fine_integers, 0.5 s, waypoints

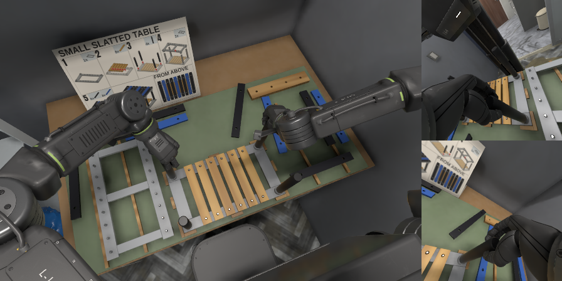R 445 -177 198, 0 2 -100, 93 -36 -1, 17, tips 9 23 104, 20 51 106, 5 54 105, -9 35 48, -18 35 43. L 443 138 198, -1 0 -100, 87 50 -1, 17, tips 12 -22 105, 20 -52 106, 5 -52 105, -9 -35 47, -18 -35 43. Base. Camera 211 103 847, 35 -15 -92, -35 -94 2
44480,-17724,19767,-25740,-17668,-218,1694,890,2278,10385,2040,5084,10550,467,5380,10506,-870,3535,4752,-1819,3467,4322,44258,13844,19837,-15724,-27145,69,1713,1209,-2224,10457,2026,-5245,10569,451,-5151,10478,-851,-3522,4714,-1807,-3483,4279,0,0,0

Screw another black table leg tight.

44516,-18163,19901,-26958,-16177,9,238,1658,4251,9707,1813,3979,10154,471,4126,10004,-887,3554,4730,-1788,3465,4316,44230,14001,19867,-17031,-26346,3,216,1423,-4523,9659,1797,-3957,10108,438,-4345,10095,-861,-3541,4688,-1752,-3404,4339,-16,-12,1
